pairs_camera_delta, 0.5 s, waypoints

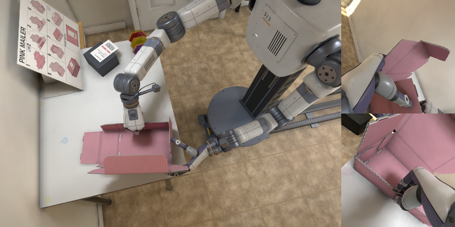R -125 55 972, 0 33 94, 15 93 -33, 0, tips 9 33 123, 20 46 124, 3 45 121, -12 44 119, -28 49 109. L -1 155 853, -97 -22 12, 24 -96 14, 96, tips 16 11 123, 21 -106 124, 4 -106 126, -12 -107 122, -28 -102 103. Camera 1761, -2 -40 -92

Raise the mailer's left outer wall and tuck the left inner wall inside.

R: position x=+0 y=+1 z=+6 rotation rx=+0.1 ry=+0.2 rz=-0.5 thumb thumb_x=+0 thumb_y=+29 thumb_z=-12 index index_x=-1 index_y=-18 index_z=-10 middle middle_x=+2 middle_y=-6 middle_z=-4 ring ring_x=+0 ring_y=-1 ring_z=-1 little little_x=+1 little_y=+0 little_z=-1 | L: position x=-2 y=-11 z=-5 rotation rx=+0.0 ry=+0.1 rz=+0.0 thumb thumb_x=+0 thumb_y=+0 thumb_z=+0 index index_x=+0 index_y=+1 index_z=+0 middle middle_x=+0 middle_y=+1 middle_z=+0 ring ring_x=+0 ring_y=+1 ring_z=+0 little little_x=+0 little_y=-1 little_z=+0
